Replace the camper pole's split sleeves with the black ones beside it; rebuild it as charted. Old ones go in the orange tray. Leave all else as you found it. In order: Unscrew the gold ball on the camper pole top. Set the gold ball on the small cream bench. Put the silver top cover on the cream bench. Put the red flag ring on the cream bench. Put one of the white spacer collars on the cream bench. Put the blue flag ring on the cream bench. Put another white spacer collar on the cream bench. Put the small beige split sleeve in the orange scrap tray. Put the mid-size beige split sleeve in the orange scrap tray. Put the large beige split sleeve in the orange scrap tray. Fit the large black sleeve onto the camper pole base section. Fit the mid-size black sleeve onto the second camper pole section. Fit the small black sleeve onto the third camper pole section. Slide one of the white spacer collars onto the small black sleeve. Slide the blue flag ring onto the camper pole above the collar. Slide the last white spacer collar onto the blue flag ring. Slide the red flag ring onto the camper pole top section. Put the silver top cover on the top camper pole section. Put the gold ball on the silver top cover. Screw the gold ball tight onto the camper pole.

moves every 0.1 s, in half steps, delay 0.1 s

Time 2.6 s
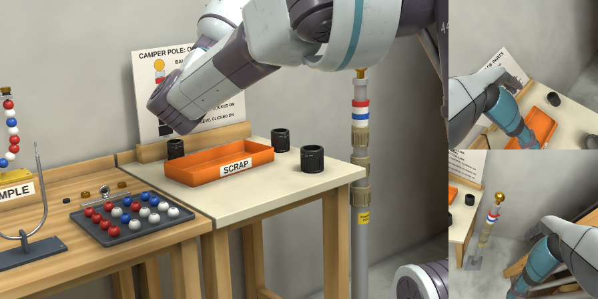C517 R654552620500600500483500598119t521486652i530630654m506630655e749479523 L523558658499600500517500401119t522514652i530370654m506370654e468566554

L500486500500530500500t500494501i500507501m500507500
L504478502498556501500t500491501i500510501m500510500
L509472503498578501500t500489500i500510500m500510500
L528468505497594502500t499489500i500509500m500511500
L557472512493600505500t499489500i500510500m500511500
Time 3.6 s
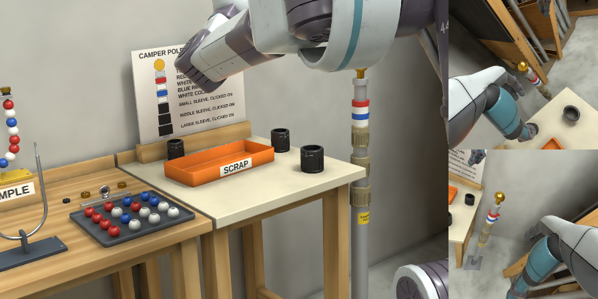C517 R654552620500600500483500598119t521486652i530630654m506630655e749478523 L553550664480598497407480469075t521490653i530393655m506394654e484546574

L610490511504600517500t500496500i500503500m500505500e581384551
L591490508512602514500t500497500i500504500m500505500e556374534
L581496507515602511500e559388525
L579494508514602510500i500501500m500501500e574418519
L582496509512604511500t501486499i500508499m500505499e582434513
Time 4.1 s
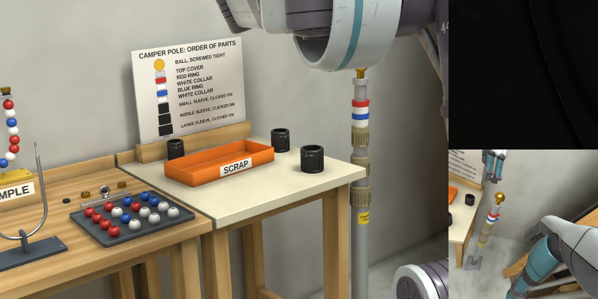C517 R654552620500600501483499598119t521486652i530630654m506630655e749478523 L580547668474593527425463555064t521484653i530399655m506400655e509516588

L581498512514600512500t499500500i500501500m500501500e580450510
L575492513515594511500t500503500m500499500e571444504
L562498508511580509500i500497500e555438498
L542492505507560507500t500503500m500499500e538436495
L523498501505536504500e520458498
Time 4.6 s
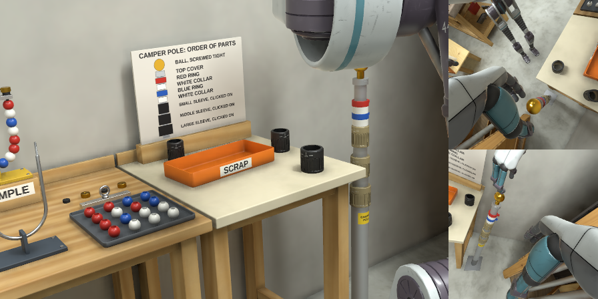C517 R655552620500600501483499598119t521486652i530630654m506630655e749478523 L600546672499587549495451587063t521484653i530400655m506400654e529500590

L509500503e506482498
hold
L498500501500500500500
hold
L497502500500504500500
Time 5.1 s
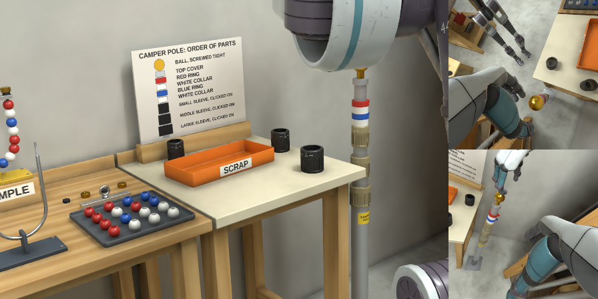C517 R654552620500600501483499598119t521486652i530630654m506630655e749479523 L602546673503587550505450586063t521484653i530400654m506400654e531494589

L493510500500510500500
L485520503500516500500
L479530505500524500500
L478536503500526500500
L479542505500524500500
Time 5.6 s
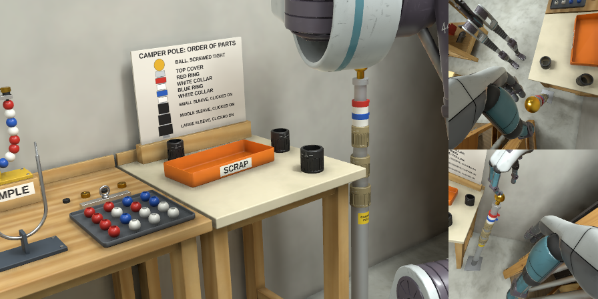C517 R654552620500600501483499598119t521486652i530630654m506630655e749479523 L599551673510587549518450585063t521484653i530400654m506400654e528496590

L485544503500518500500
L493548500500510500500e488520501
L497546500t500496500i500503500m500503500e491516501
L500540500t500492500i500507500m500507500e496518501
L499530498t500489500i500510500m500510500
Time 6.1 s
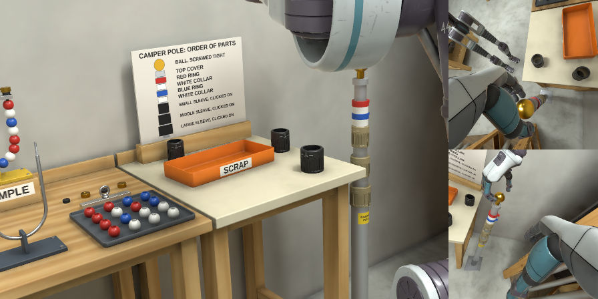C517 R654552620500600501483499598119t521486652i530630654m506630655e749479523 L597564674516587547528450582060t521482653i530402654m506402654e523502590

L500510500t500490500i500511500m500510500
Lt500494499i500504499m500501499
L500500500t501484497i500509498m500504499
Lt502472492i500516496m500507497
Lt503471492i500518496m500510497
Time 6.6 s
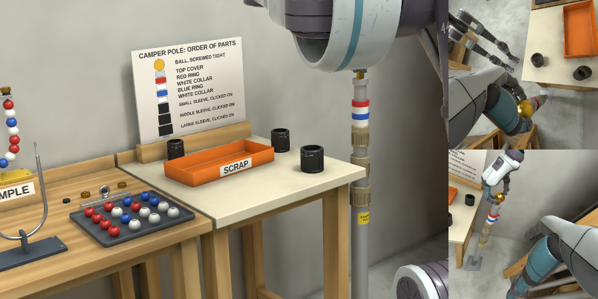C517 R654552620500600501483499598119t521486652i530630654m506630655e749479523 L597566674516587547527450582042t521472653i530410654m506409654e523504590

Lt503470492i499520495m501512497
Li499521495
Lt503471492i499520495
Lt503472492m500510497
Lt502473493i499518496
L502504499500486500500t502475494i500517497m500509498
L505510497500458500500i500516497
L509514496498428501500t502476494e520510501
L512516499497404500500t503477494i499514497m501507498e528508502
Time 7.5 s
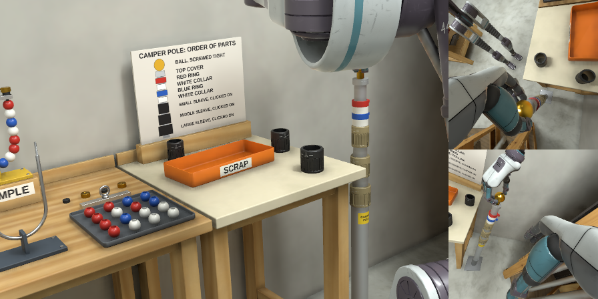C517 R654552620500600501483499598119t521486652i530630654m506630655e749479523 L597566673509586550515450585041t521473653i530412654m505411654e524505590

L514516502497392500500t503477495i499512497e530510501
L515516504497388500500t503477495i499511497e528510502
L513514508497388500500t504476495e526508502
L510514510497388500500t504474494i499512497e523506501
L507514514496388498500t503472494i499514497m500507499e516504499
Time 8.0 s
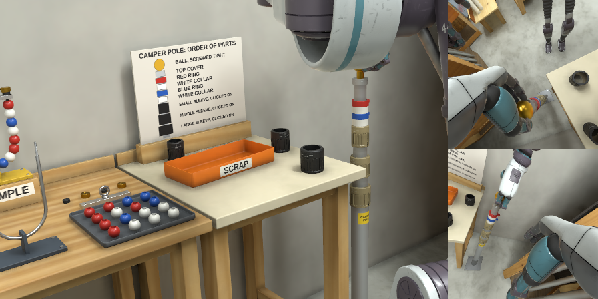C517 R654552620500600501483499598119t521486652i530630654m506630655e749479523 L598567673463586535438449560042t520475653i530413654m506412653e532505591

L506514515498388497500t503471493e507504500
L504514517499386498500m500507498e500504500
L500514517499386498500e491500501
L497514519500390497500t503473494e483498500
L493512517500392497500e473496499
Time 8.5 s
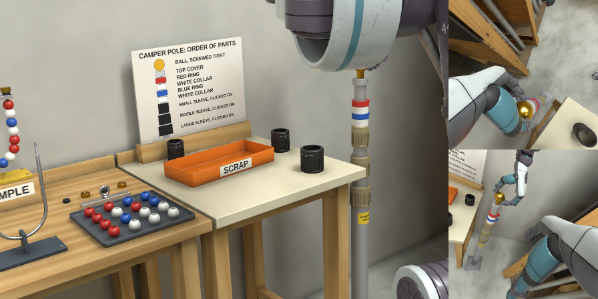C517 R654552620500600501483499598119t521486652i530630654m506630655e749479523 L600567674451586485418449474042t520475653i530413654m506412653e536504591

L491512516500394497500e468492500
L489512512499396498500
L488512511500396500500e458508500
L487512509500396500500e456508499
L486510505500398500500e459498497
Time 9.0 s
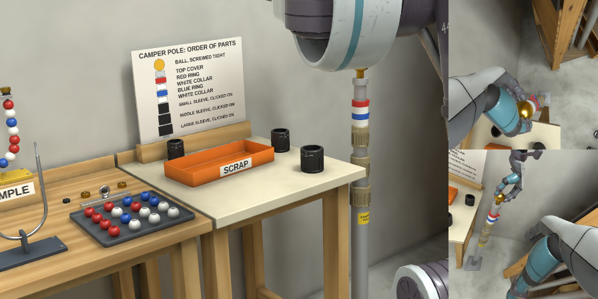C517 R654552620500600501483499598119t521486652i530630654m506630655e749479523 L599567676486586451477449417042t520475653i530413654m506412653e530503590

L485510503500398500500e461490496
L486510500500398500500t503474494i500513497m501506499e466490497
L485510496498398501500e471492496
L487510495498398501500e478492496
L490510492498398501500i499512497e483492497
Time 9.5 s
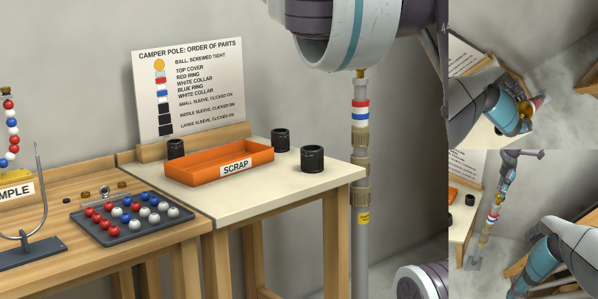C517 R654552620500600501483499598119t521486652i530630654m506630655e749479523 L597567677533586462555450434042t520475653i530413654m506412654e521500589

L490510490497398502500e489494498
L494510487497404502500e497498500
L496510491498418501500e503500500
L498510494498442501500e506502501
L500510497496472501500
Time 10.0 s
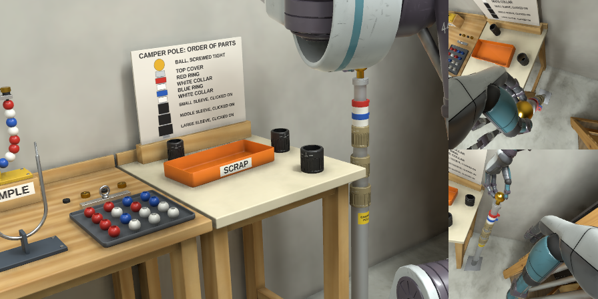C517 R654552620500600501483499598119t521486652i530630654m506630655e749478523 L596567676550586502586450501042t520475653i530413654m506412654e518498589

hold
hold
L501510502500500500500
hold
L500510500
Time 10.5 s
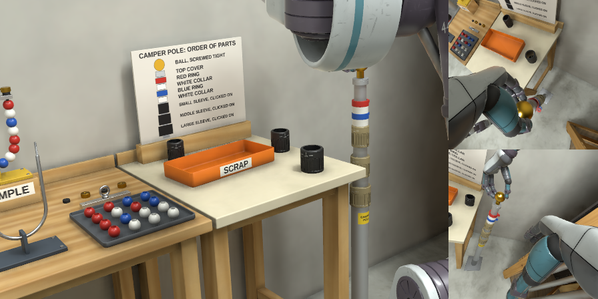C517 R654552620500600501483499598119t521486652i530630654m506630655e749478523 L596567676550586508586450513042t520475653i530413654m506412654e518498589

hold
L501506502
L501502502t502486498i500507499m500503500
Lt500499500i500501500m500501500
Lt500501500i500499500m500500499
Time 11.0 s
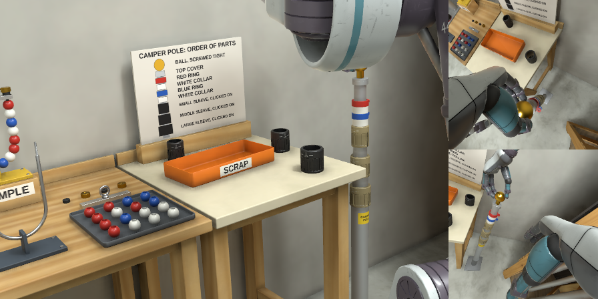C517 R654552620500600501483499598119t521486652i530630654m506630655e749478523 L596566676550587507586450513043t520475653i530413654m506411654e518498589

Lm500499500
Lt500500499i500499500
Li500499500m500498500
L500502500t500504500i500495500m500495500
Lt501507500i500490500m500491500
Lt501506500i500492500m500493500
Lt501502500
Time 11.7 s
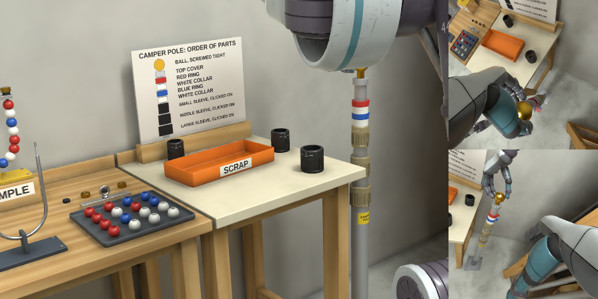C517 R654552620500600501483499598119t521486652i530630654m506630655e749478523 L596567676550587507586450513054t520481653i530407654m506405654e518498589

hold
hold
hold
hold
L501502502500512500500
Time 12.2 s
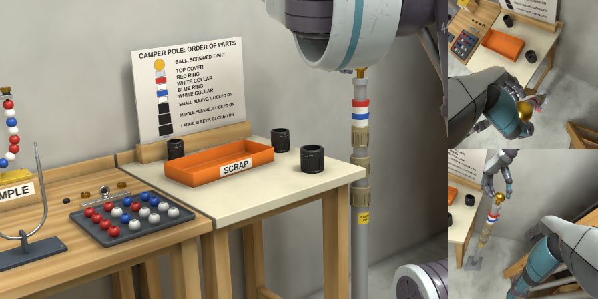C517 R654552620500600501483499598119t521486652i530630654m506630655e749478523 L596567676550586507586450513060t521483653i530402654m506402654e518498589

L502502503500540500500
L502502506500566500500e501500502
L503502508502586499500
L506500508502598499500
L507502507503600500500e508506501
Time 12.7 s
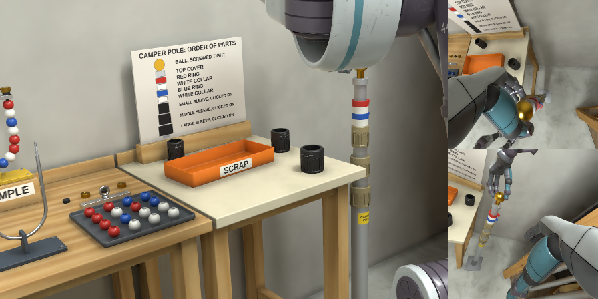C517 R654552620500600501483499598119t521486652i530630654m506630655e749479523 L596567676546586480580450466060t521483653i530402654m506402654e519499589

L512502506503600498500e511506502
L511500505503602498500e514510502
L511502502502602499500e518514502
L513500501502600499500e524514503
L512504499502600499500e524526503
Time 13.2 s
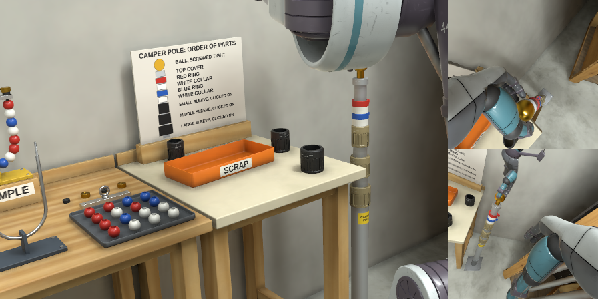C517 R654552620500600501483499598119t521486652i530630654m506630655e749478523 L598567676509586450517449415060t521483653i530402654m506401654e523501590

L510500498503600498500e524532503
L509502496502600499500e527526501
L507500493502602499500e528514502
L508504490500604500500e527512501
L506498491503606500500e524506500
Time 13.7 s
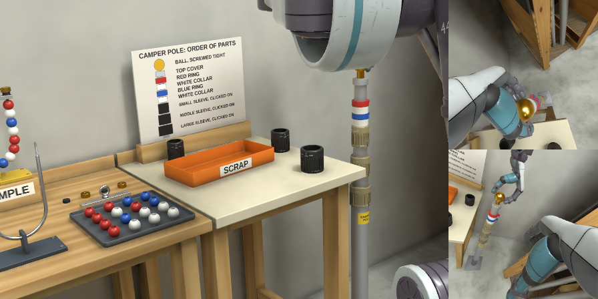C517 R654552620500600501483499598119t521486652i530630654m506630655e749479523 L598567675465587464439450438060t521483653i530402654m506401654e531507591

L504500488502610499500e517508500
L501498487500612500500e514498500
L500504486500610500500e508498501
L496502488501610502500e500498500
L493500490501610502500e494500499
